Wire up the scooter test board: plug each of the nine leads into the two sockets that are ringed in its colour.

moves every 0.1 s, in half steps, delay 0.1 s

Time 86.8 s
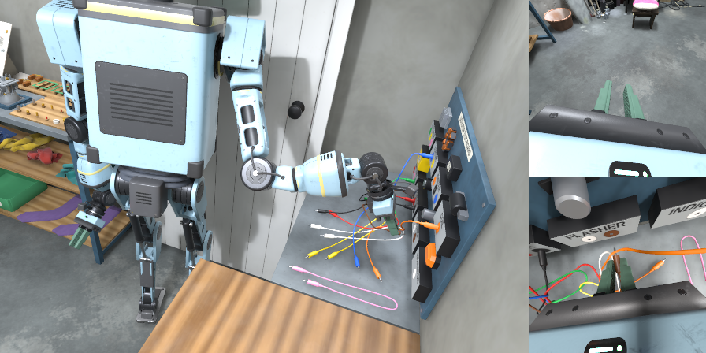C536 R616676442549585483468499405010e516648463 L349774497466555424416519551022e360667540

hold
hold
hold
hold
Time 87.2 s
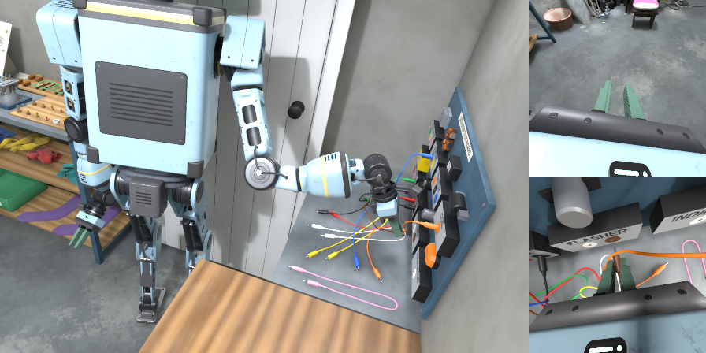C536 R617676442549585483468499405010e517648463 L349774497466555424416519551022e360667540

R502500499
R506500498499500498500
R510500498
R510500498
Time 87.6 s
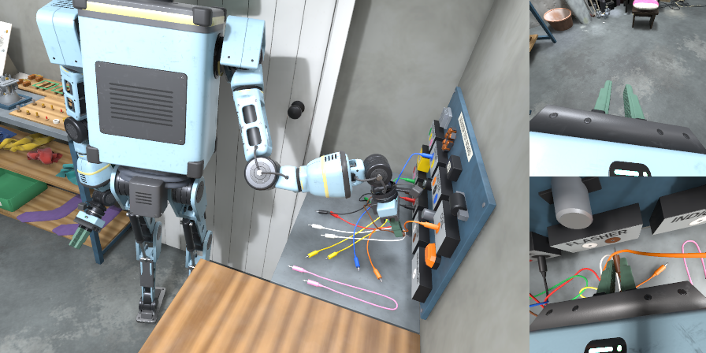C536 R618676441550585482468499405010e518647463 L349774497466555424416519551022e360667540

R509500496
R511500495
R512500496
R510498498
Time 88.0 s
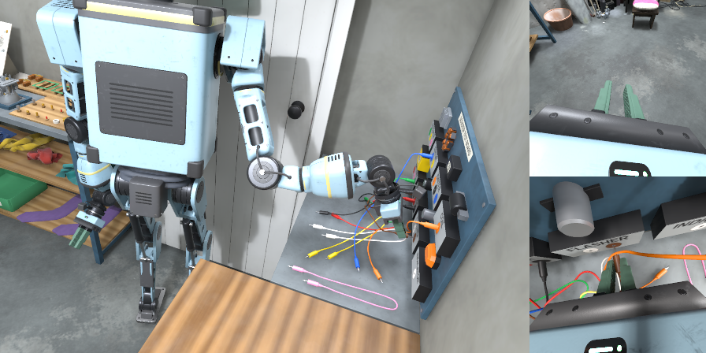C536 R621676440550585482468499405010e520646463 L349774497466555424416519551022e360667540

R509500496
R511500495
R512500496
R514500495
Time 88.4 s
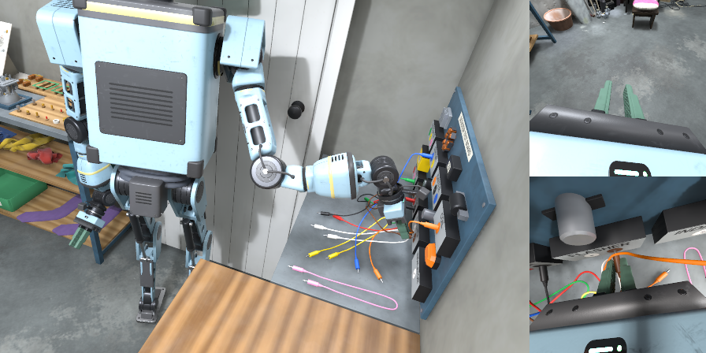C536 R622676440549585482468499405010e522646463 L349774497466555424416519551022e359667540

R514500495
R515500494
R518500495
R518500495
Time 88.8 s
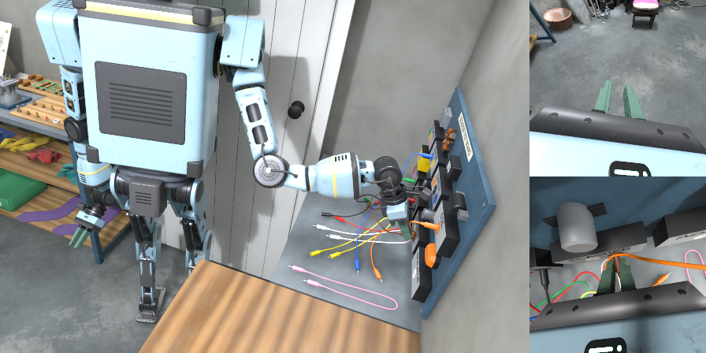C536 R624676439549586482468499405010e524645463 L349774497466555424416519551022e359667540

R521500492
R526502492498500497500
R503504498500500500500
hold
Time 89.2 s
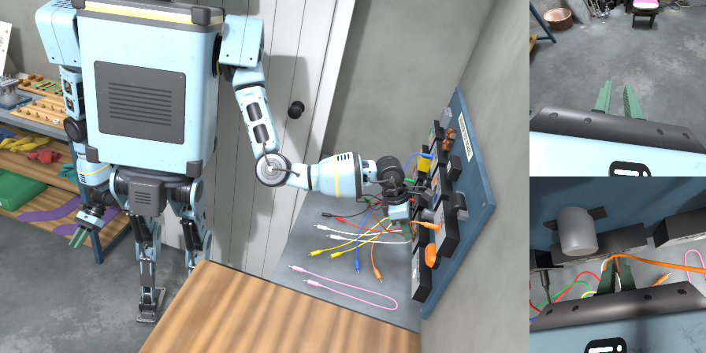C536 R624676439547587483468499405010e525644462 L348774497466555424416520551022e359667540

hold
hold
hold
R502504499
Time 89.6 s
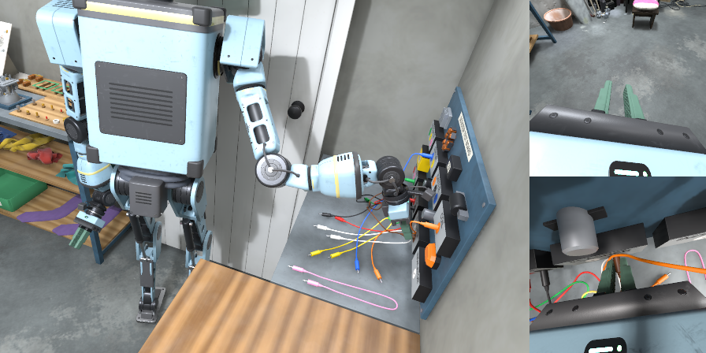C536 R624676439547586483468499405010e525644462 L349774497466555424416519551022e360667540

R497504500
hold
hold
R496504501501500502512
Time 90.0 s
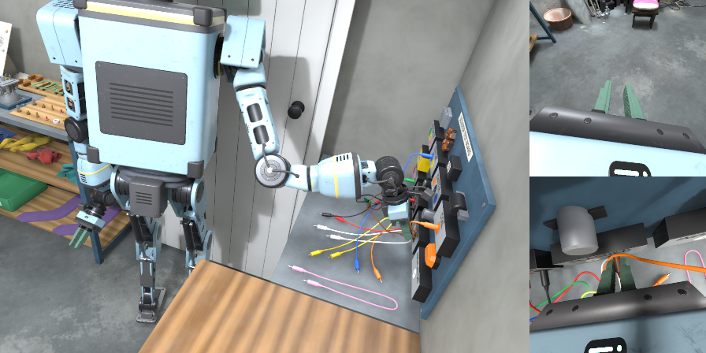C536 R624676439548586483468499405010e524644463 L349774497466555424416519551022e360667540

hold
hold
R501500502
R501498502
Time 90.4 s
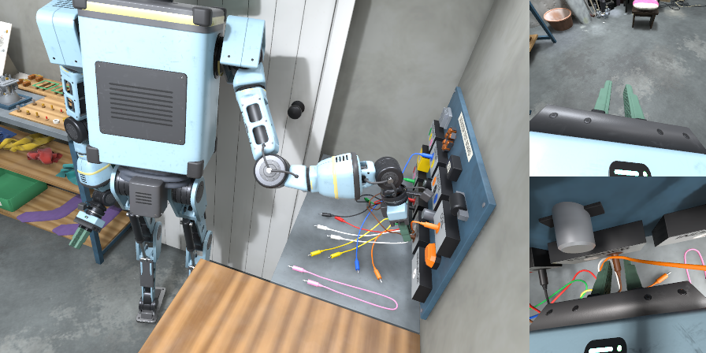C536 R623676439548586483468499405022e524645463 L349774497466555424416519551022e359667540

R492486503
R482470505
R466444511500492500500
R454424518500480500511
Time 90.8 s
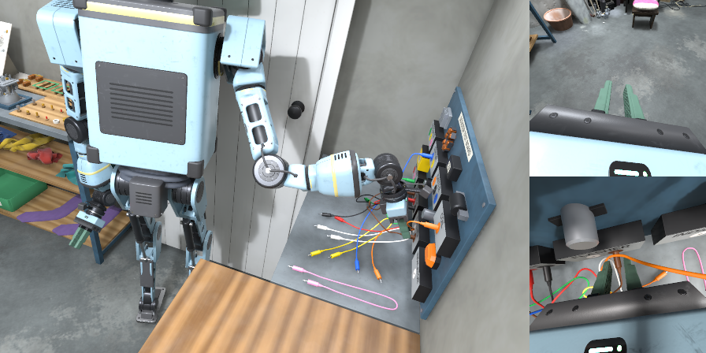C536 R621672440548586484469499405022e520644461 L349774497466555424416519551022e360667540

R443418523500462500500
R435422526500446503500
R430440532500436503500
R424460539501430502500e444484476
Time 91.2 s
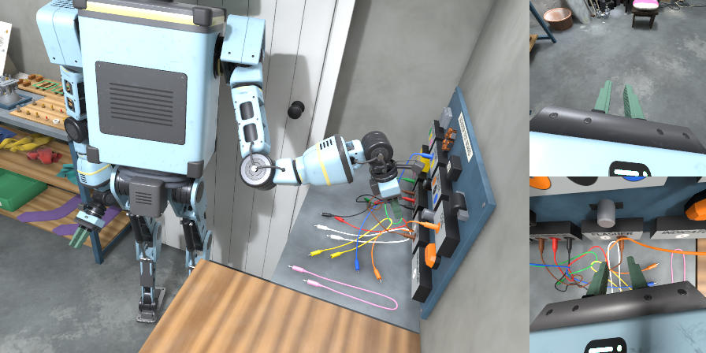C536 R608654446550587499500499400033e510639452 L349774497466555424416519551022e359667540

R421484541500426500500e444492486
R422504543500426500500e444494490
R426520540501426502500e452496495
R430530540501424502500e464498498
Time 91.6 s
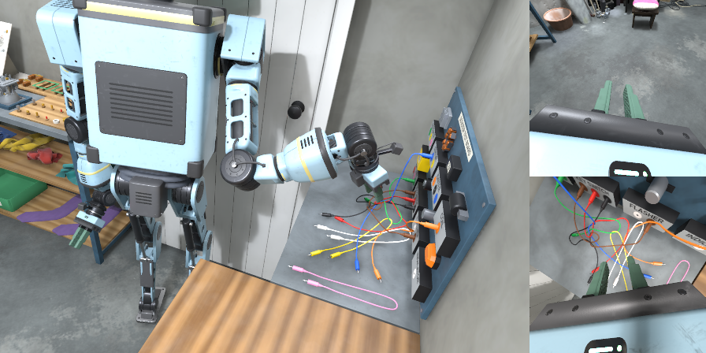C536 R591652454543587525551499414033e498638450 L349774497466555424416519551022e360667540

R437538539501424502500
R444544535501424502500
R452550529500424500500
R461552525500426500500e505476482
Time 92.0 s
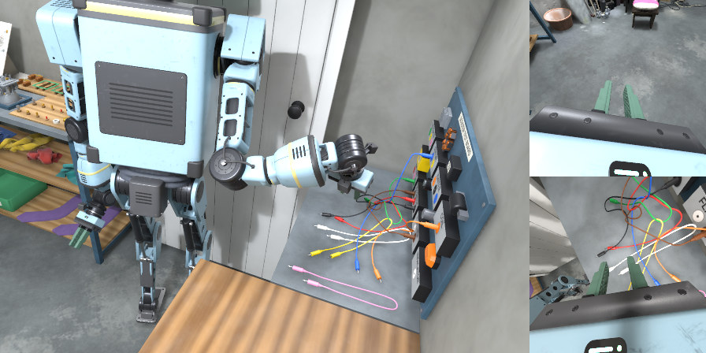C536 R578661462521587545590501456033e494637450 L349774497466555424416519551022e360667540

R469552519500424500500
R477552509500424500500
R487550502500422500500
R497546495500422500500e561466482
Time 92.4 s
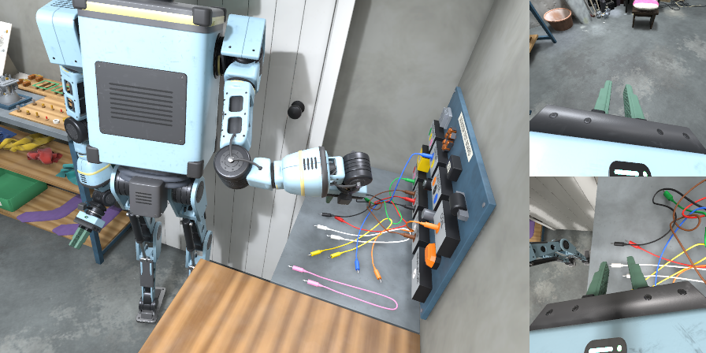C536 R572672466493586550599501512033e501632446 L349774497466555424416519551022e360667540

R506542484500424500500e573460483
R515538472500426500500
R523532467500434500500
R525528465500448500500
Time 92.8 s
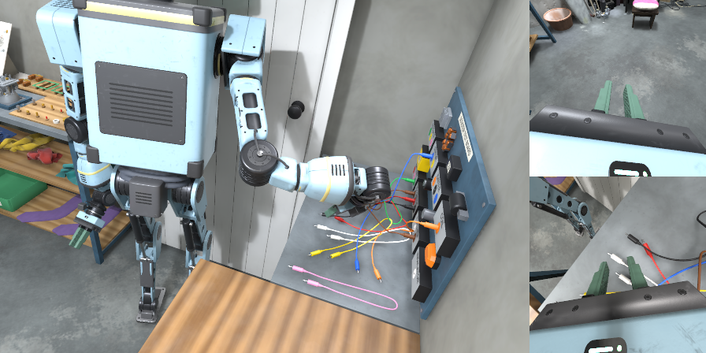C536 R573681461467586540578501563033e518625445 L349774497466555424416519551022e360667540

R518528473500470500500
R512526482
R504516492499498498500
hold
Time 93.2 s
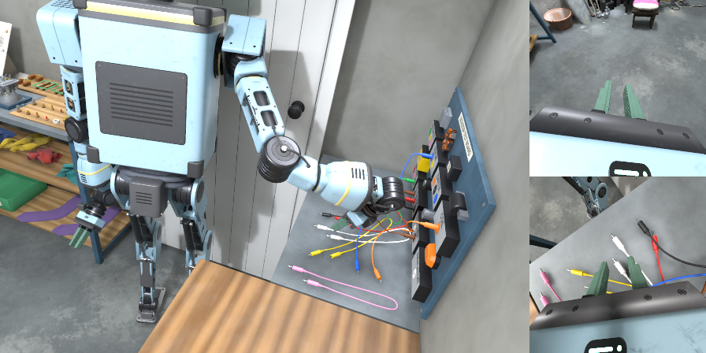C536 R577687456460585533564501577033e525624447 L349774497466555424416519551022e360667540

hold
hold
R503514498501498502500
R505530497501496502500
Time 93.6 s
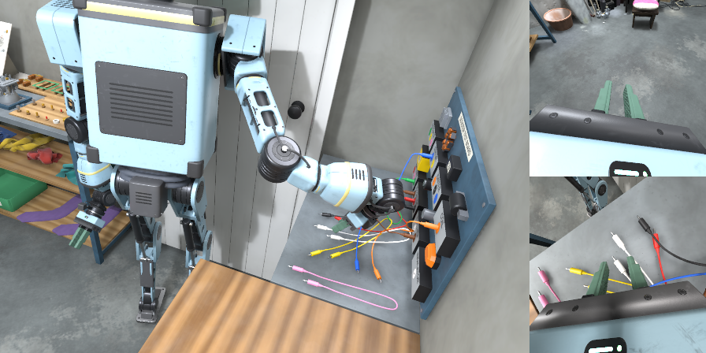C536 R577687456460586533564501577033e525624447 L349774497466555424416519551022e360667540

R505540497501496502500
R503540498
R502534499500498500500
R500524500
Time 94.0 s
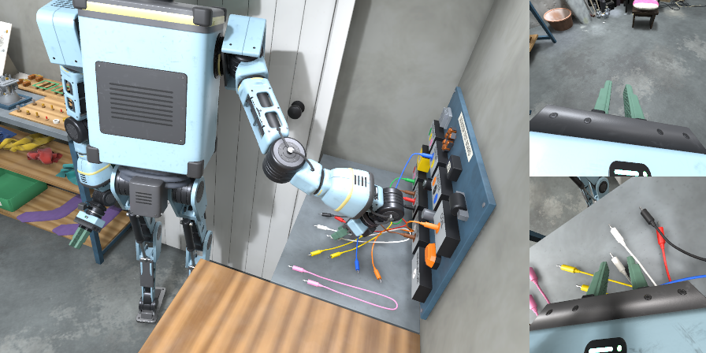C536 R578695455458585533562501578033e529627450 L349774497466555424416519551022e360667540

hold
R500502500
R500500500500500500467
hold
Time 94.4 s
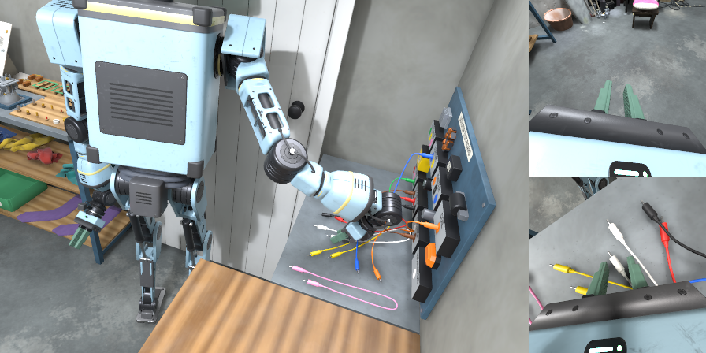C536 R578697455458585532562501579033e529628451 L349774497466555424416519551022e360667540

R500500500
hold
hold
hold
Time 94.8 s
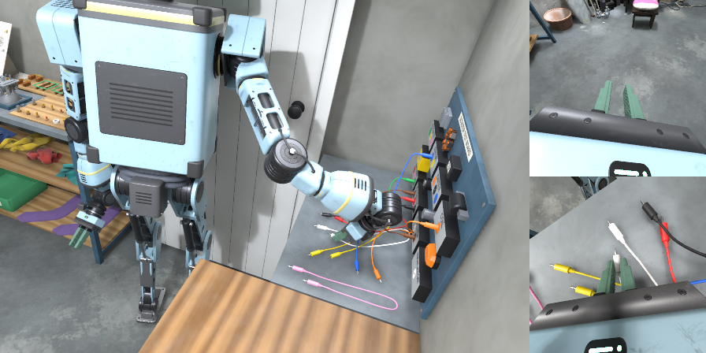C536 R578697455458585532562501579010e529628451 L349774497466555424416519551022e360667540

hold
R500484500
R505464504
R514444517495502493500
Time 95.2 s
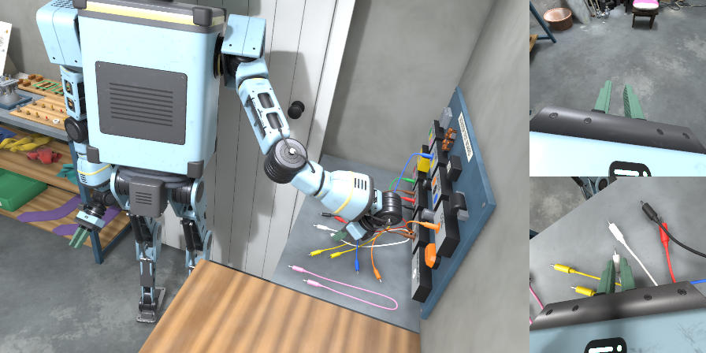C536 R578695455458585532562501579010e529626450 L349774497466555424416519551022e360667540

R524430530490502485500
R530428540485506482500
R536434543482514478500
R532444531481532479500
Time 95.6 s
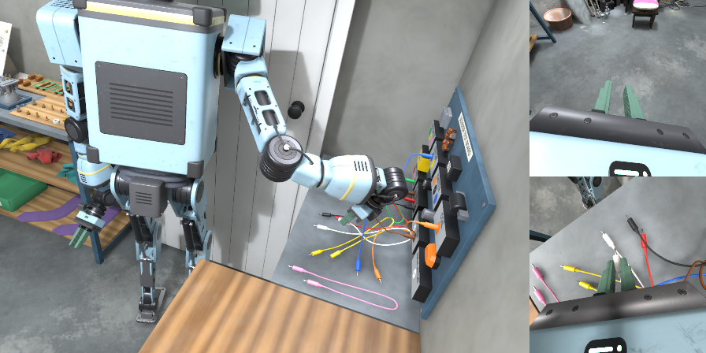C536 R584681462469592525564501576010e524622445 L349774497466555424416519551022e360667540

R523452515483546483500e475502493
R520460503486554488500
R522468497490558493500
R526474492492560496500
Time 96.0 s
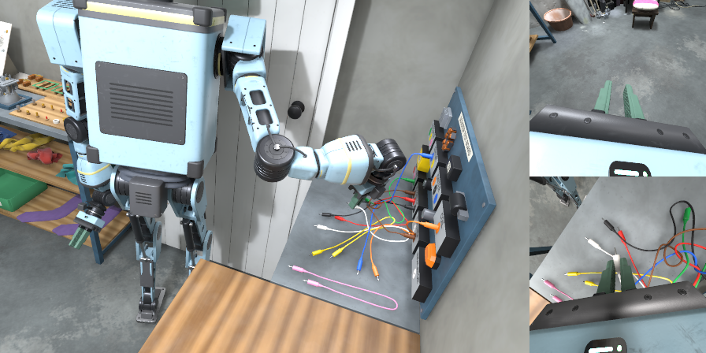C536 R589671465488597520587500550010e520622444 L349774497466555424416519551022e359667541

R529478489493560497500
R531480488496560501500
R532484487498560501500
R534488486502560499500
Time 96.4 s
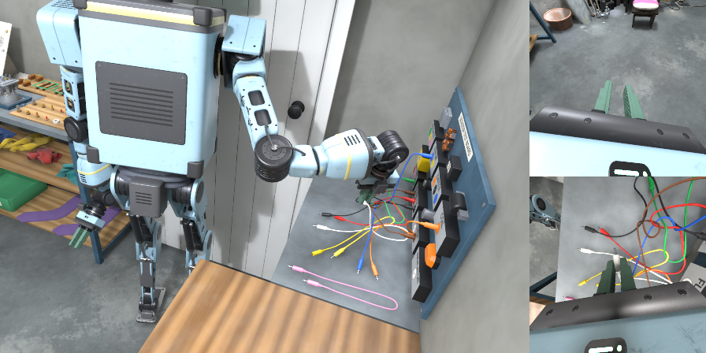C536 R595666463498598519600501506010e522623445 L349774497466555424416519551022e359667541

R534490486503558498500e510514510
R530490484506558498500e508516511
R528492485506560498500e505516511
R527496483508560497500
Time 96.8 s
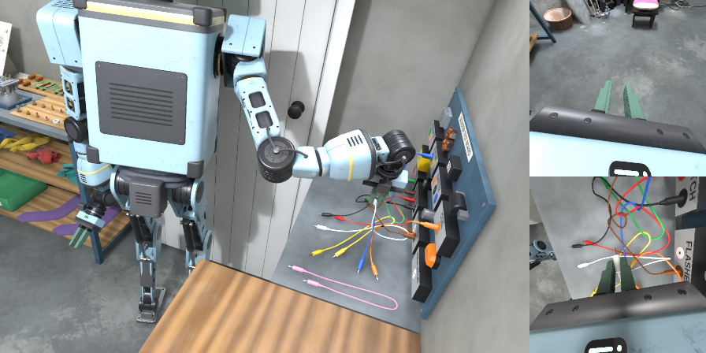C536 R603664460508598520592500462010e523626447 L349774497466555424416519551022e359667541

R526498484508558494500
R523502484509558491500
R521504485507558490500
R518508487509558489500
